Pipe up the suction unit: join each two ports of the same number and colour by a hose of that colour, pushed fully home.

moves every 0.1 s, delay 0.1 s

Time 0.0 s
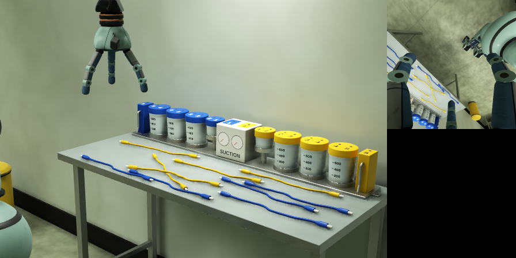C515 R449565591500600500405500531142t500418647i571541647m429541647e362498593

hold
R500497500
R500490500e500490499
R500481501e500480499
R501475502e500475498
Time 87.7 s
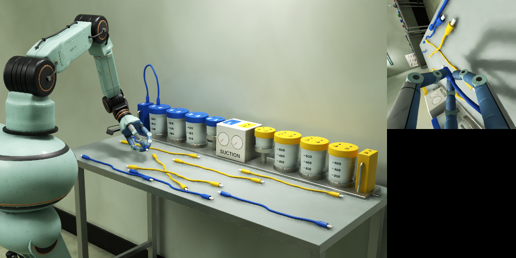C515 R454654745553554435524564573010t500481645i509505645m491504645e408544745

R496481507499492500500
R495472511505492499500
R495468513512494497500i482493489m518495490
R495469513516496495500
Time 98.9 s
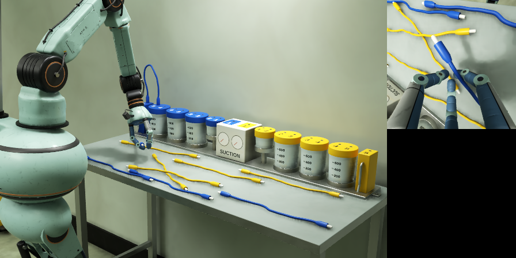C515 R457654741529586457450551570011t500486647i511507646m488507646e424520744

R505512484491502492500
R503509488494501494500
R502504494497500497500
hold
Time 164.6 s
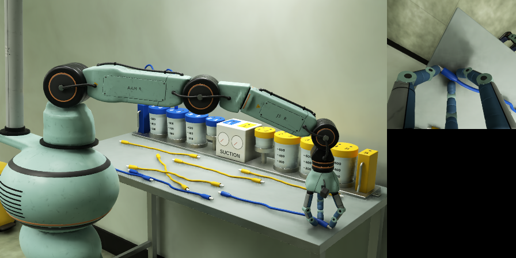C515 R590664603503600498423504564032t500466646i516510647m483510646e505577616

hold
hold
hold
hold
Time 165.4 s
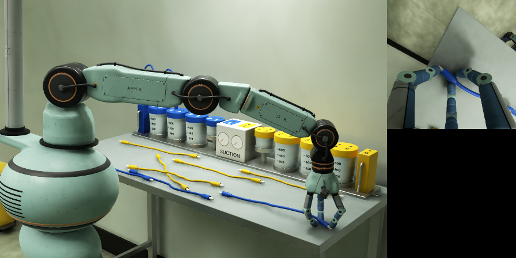C515 R590664603504600497423505564032t500467646i516510647m483510646e505577616

hold
Ri495497500m505497500
hold
hold
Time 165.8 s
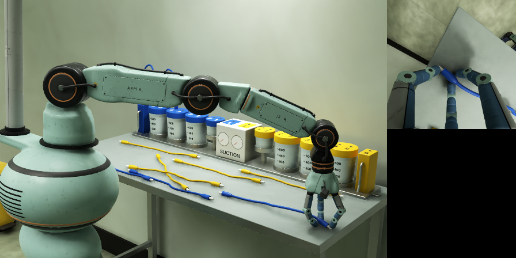C515 R590664603504600497423505564027t500467646i513508647m486508647e505577616

hold
hold
R499503500i498498499m501500500
Ri497498498m502499500
Ri497497498m503499500
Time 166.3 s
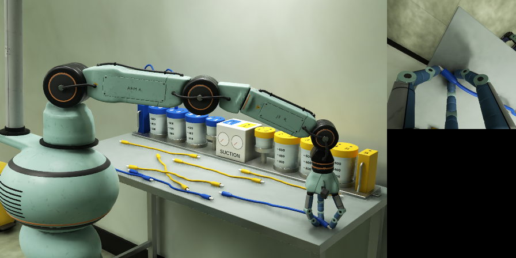C515 R590664603504600497423505564025t500467646i512507647m488507647e505578616

Ri497497498
Ri496497498m503499499
hold
hold
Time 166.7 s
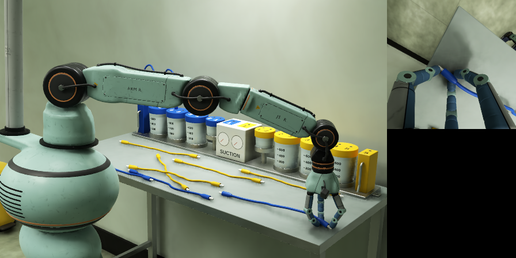C515 R590664603504600497423505564024t500467646i512507647m488507647e505578616

R499502501497500496500
R498500501493500491500
R497499502489500488500i499500500m499500500
R497499502485500483500i499501500m498501500
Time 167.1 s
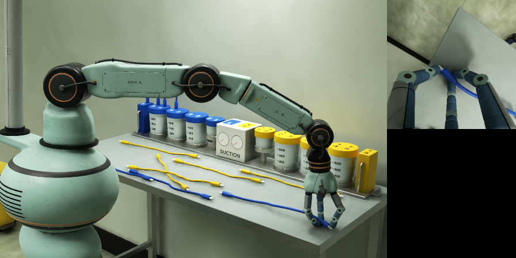C515 R590664603513599490424516564024t500466646i512506646m489506647e505561620

R496499503485500481500i499502500m498502500
R496499504488500484500i499502500m499502500
R498499503489500487500m501502500
R498500503490500488500m502500500
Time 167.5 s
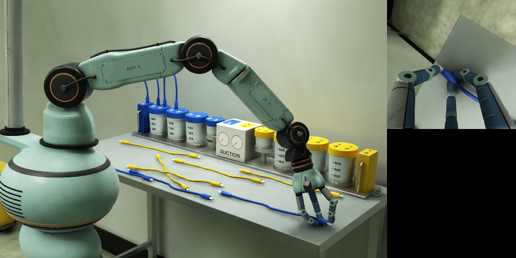C515 R589663603536589470432546557026t500467646i511508647m487508647e503549628

R498501503490500488500i500499500m502499500
R498501502489500488500m503497500
R498502501489500487500i501498500
R500501502491500487500i500498500m501498499
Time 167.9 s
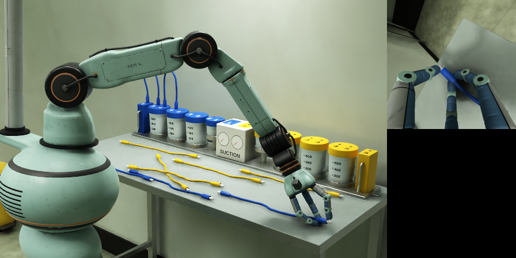C515 R589663604550575457442566548024t500467646i512507647m489507647e503549633

R501500502494500491500m500500499
R501499501496500495500m499501500
R500500500497500497500i500501500
Ri500501500
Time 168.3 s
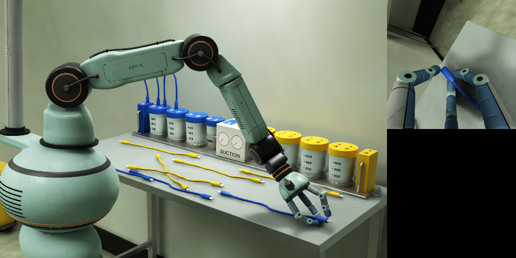C515 R589663604559565451451576542024t500467646i512506647m489506646e503551636

hold
hold
R500500500
R500500500502500498500t500507500i501501500m498501500
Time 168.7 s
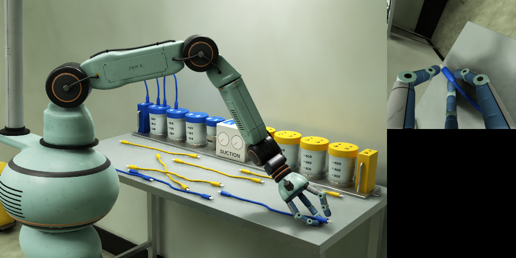C515 R589663604559564451451577541024t500467646i512507647m488506647e503551636

R500499499509500492500t500512500
R499498498515500487500t500512500
R498497498519500485500t500512500
R498497498520500484500t500502498i495497497m505497497
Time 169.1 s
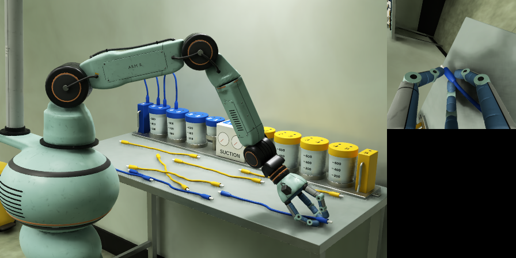C515 R589662604568562460462576553019t500478647i513508647m487507647e503548631

R499496499521500484500t500509495i485491491m516491491
R500496501518501486500t500515491i473484482m527485483
R500497502510502491500t500519490i470484479m529485480
Rt500519490i469485477m530485478
